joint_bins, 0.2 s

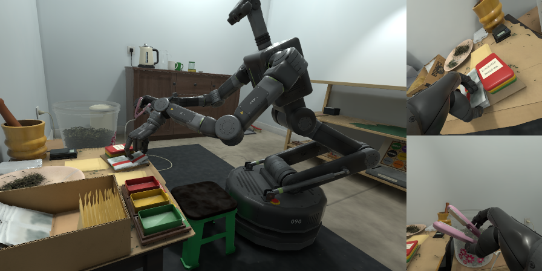R joints 61 40 -42 81 -35 5 121, 751 -178 161, 49 70 -52, 79 -10 61, 40, tips 15 18 125, 24 75 125, 6 73 125, -10 41 60, -21 40 55. L joints 66 12 -41 78 -7 -88 71, 704 171 34, 5 4 -100, -79 -61 -7, 39, tips 15 -20 125, 24 -74 125, 6 -74 125, -10 -40 66, -22 -39 60. Torso joints 21. Base. Camera 538 1031 379, -11 -95 -28, -99 9 8

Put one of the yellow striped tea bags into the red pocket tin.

128 128 128 128 128 128 128 67 128 128 128 128 128 128 128 128 128 128 128 128 128 128 128 127 128 127 128 127 129 129 103 128 127 128 128 128 128 128 128 128 128 128 128 128 128 128 128 128 128 128
